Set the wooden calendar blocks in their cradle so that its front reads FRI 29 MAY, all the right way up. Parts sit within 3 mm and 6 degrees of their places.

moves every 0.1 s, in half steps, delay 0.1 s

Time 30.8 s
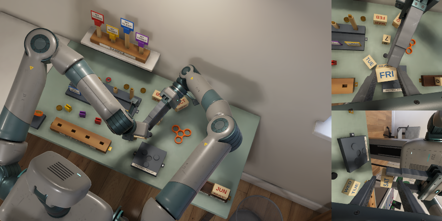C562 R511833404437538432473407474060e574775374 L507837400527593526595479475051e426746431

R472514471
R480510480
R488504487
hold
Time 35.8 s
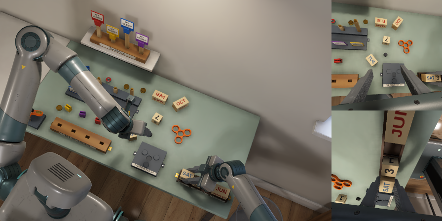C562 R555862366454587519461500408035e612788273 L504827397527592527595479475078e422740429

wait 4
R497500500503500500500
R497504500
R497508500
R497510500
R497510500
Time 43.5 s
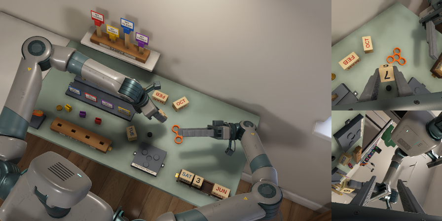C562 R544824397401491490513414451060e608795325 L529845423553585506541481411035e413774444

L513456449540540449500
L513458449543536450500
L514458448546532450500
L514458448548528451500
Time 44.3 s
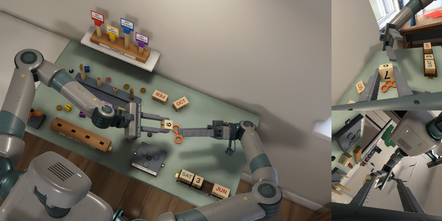C562 R544824397401491490513414451060e608795325 L534831406592538510501523403035e402800447

L513458449544508461500
L508468463529504472500
L502480479517502483500
hold
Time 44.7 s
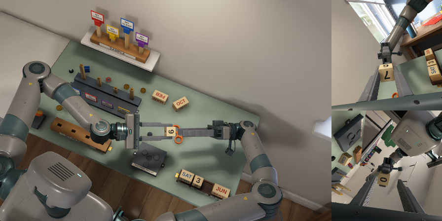C562 R544824397401491490513414451060e608795325 L537824397599513510503547412035e405815444

hold
hold
hold
R476494497500502500500
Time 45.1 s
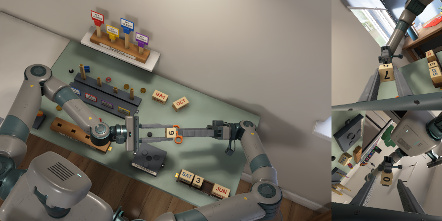C562 R544824397401491490513414451060e608795325 L537823396599509510505549413035e405817444

R455492495498502501500
R442490495
R445492495
R459494497
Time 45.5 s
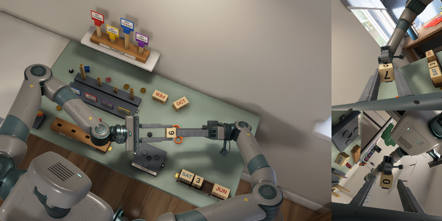C562 R538823396401490490513413452060e609795324 L537823396599509510505549413035e405817444

R470496496
hold
L499498498
hold
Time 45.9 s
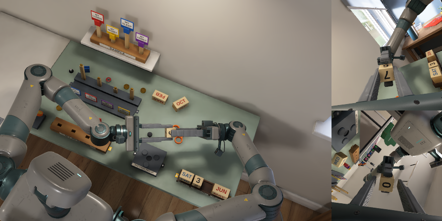C562 R533823396401490490513413452060e609795324 L537823396599509510505549413035e405817444

hold
hold
R497498500499500498460
R497498500499500498460
R497498500500500500460
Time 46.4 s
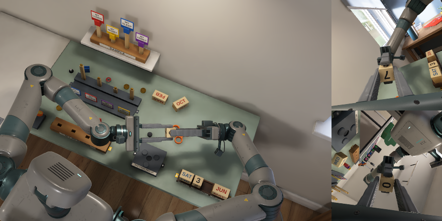C562 R533823396401491491513413452035e609795324 L537823396599509510505549413035e406817444

R496496498500500500490
R497496500500500500490
R496496498500500500490
hold
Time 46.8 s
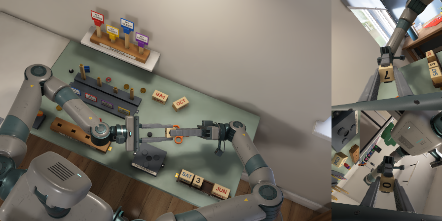C562 R533823396401491491513413452035e609795324 L537823396599509510505549413035e406817444

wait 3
L497498500500500500540
L497498500500500500540
L497498500500500500527
hold
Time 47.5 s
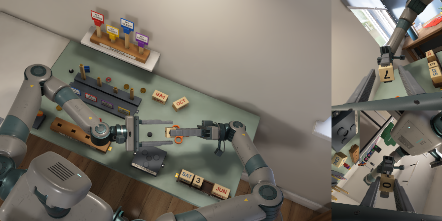C562 R533822396401490491513413452035e609795324 L537823396599509510505549413075e405817444

L492498499
L482496496
R505502494503500493500 L459494495
R516510484507502483500 L433492492500502500500
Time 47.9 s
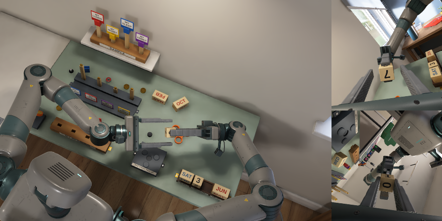C562 R533823396401490491513413452035e609795324 L536823396599509510504549413077e405817444

R531518468512500469500e509466464 L414502497500510500500e397488504
R545528453519500454500e513452446 L416520506501524502500e362486500
R554532444525498445500 L427534515500534500500e357490489
R558536444527496439500 L445540519500532500500e378504484
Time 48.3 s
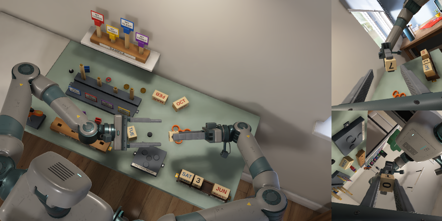C562 R538825392401505491500415447035e610791318 L524824396599510505500549413077e391816444

R557534445528492436500 L464532516499524498500
R556532448527490434500 L481518508
R553532450525488435500 L492506503500506500500
R551530451524488437500
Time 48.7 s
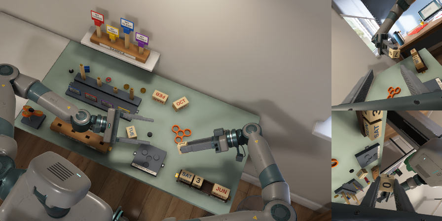C562 R548832383409541492474430434035e612782305 L517829399599509490487549414077e374817442

R551530451524486437500
R551530451522484435500
R551530451520482434500e496474453
R551530451518480436500e496478456
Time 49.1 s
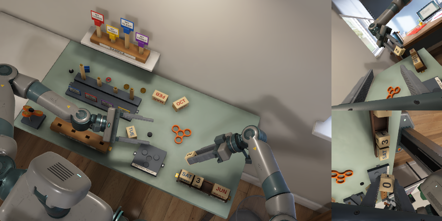C562 R557837375431572494457453423035e612777294 L517830399599509489486549414077e374817442

R553532450516480437500e495482459
R554534449515480435500e497494461
R558538447512480435500
R559542445511478436500
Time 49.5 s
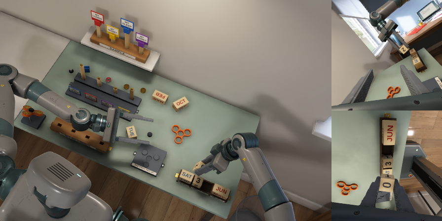C562 R566843366463593497454479414035e612775286 L517829399599509489486549414077e374817442

R554556452508480445500e501528477
R537578466505486459500
R520586480503492476500
R507574490
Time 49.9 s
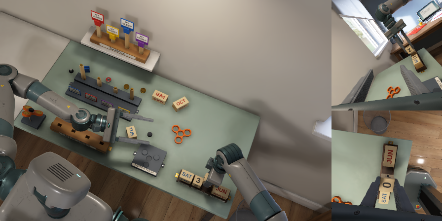C562 R575852358496600500460498408035e612779280 L517829399599509489486549414077e374817442

R500548497
R499522498
hold
hold
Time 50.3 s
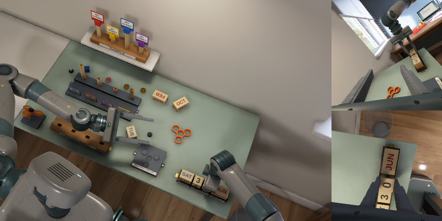C562 R577863357500600500462500408035e612782281 L517830399599510489486549414077e374817442

hold
R497500500
R497504500500502503500
R497510500e503512500
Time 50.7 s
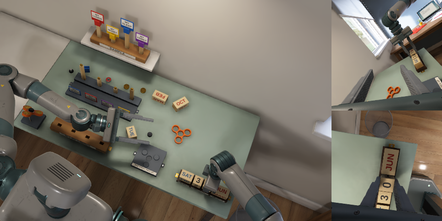C562 R577863357500600501461501408035e612782281 L517829399599510489486549414077e374817442

R499512498e501516504
R499512498
R499508498
R497504500
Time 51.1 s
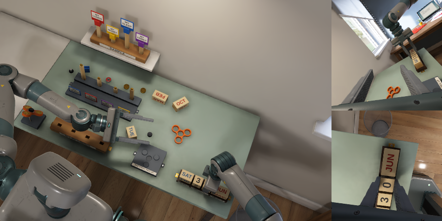C562 R577866357499600500461500408035e612784281 L517830399599510489486549414077e374817442

hold
hold
R497500500500500500531
hold
hold
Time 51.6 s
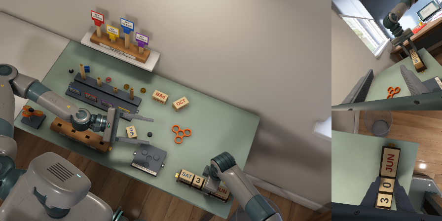C562 R577866357499600501461500408040e612785281 L517829399599510489486549414077e374817442

hold
R497494500
R499484498
R499470498
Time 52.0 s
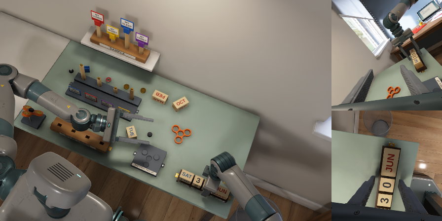C562 R577866357499600500461500408066e612785281 L517829399599510489486549414077e374817442

R499444498
R497416500
R497388500
R497374500
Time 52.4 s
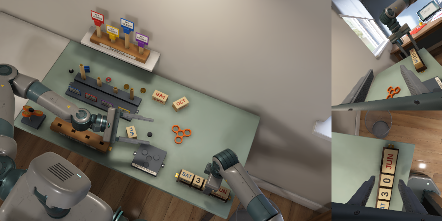C562 R577856357499600501461500408066e612783280 L517829399599510489486549414077e374817442

R497384500e495458503
R497406500e496464508
R499442498
R498472497
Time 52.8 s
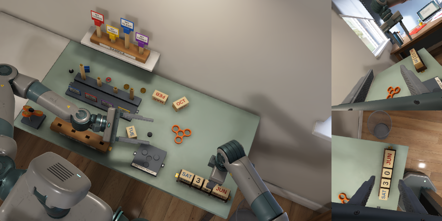C562 R577838358499600501461500408066e611777279 L517829399599509489486549414077e374817442

hold
hold
hold
hold
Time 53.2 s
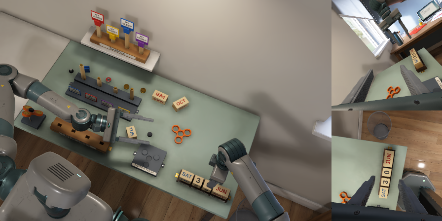C562 R577836357499600500461500408066e611776279 L517830399599510489486549414077e374817442

hold
hold
hold
hold
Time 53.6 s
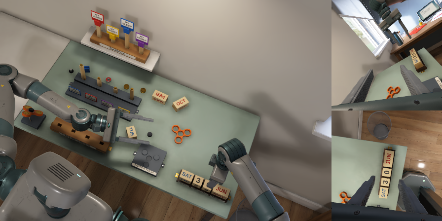C562 R577836357499600500461500408066e611776279 L517829399599510489486549414077e374817442

hold
hold
hold
hold
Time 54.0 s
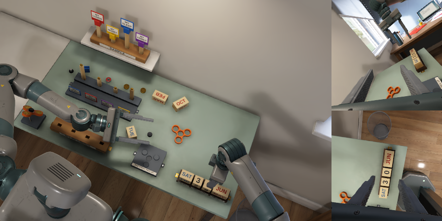C562 R577836357499600500461500408066e611776279 L517829399599510489486549414077e374817442

done
